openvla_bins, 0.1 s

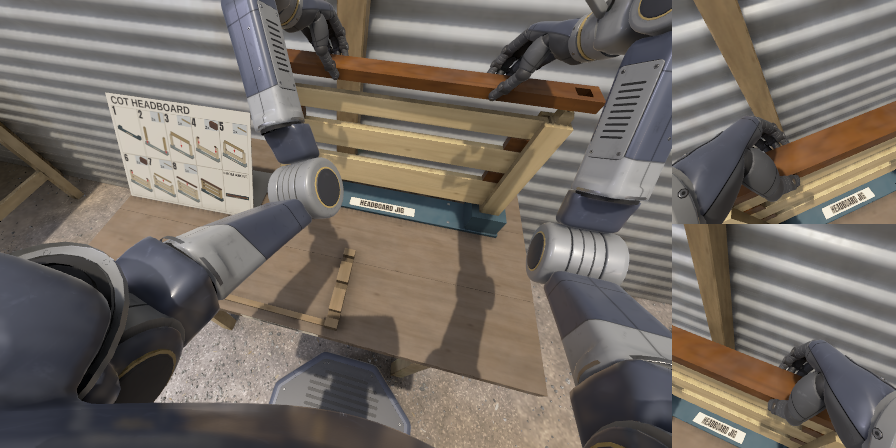R 295 -261 495, -37 33 86, 24 -87 44, 43, tips 16 16 124, 21 75 126, 4 74 125, -12 74 121, -27 75 109. L 4 -323 537, 42 51 75, -25 86 -44, 43, tips 15 -17 124, 22 -75 125, 4 -75 125, -12 -75 122, -27 -75 109. Base. Camera 1379, 0 -55 -84

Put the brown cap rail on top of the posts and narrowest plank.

128 130 131 127 127 128 76 128 128 128 128 128 128 128 128 128 128 128 128 128 128 128 128 130 131 127 127 128 76 128 128 128 128 128 128 128 128 128 128 128 128 128 128 128 128 128 128
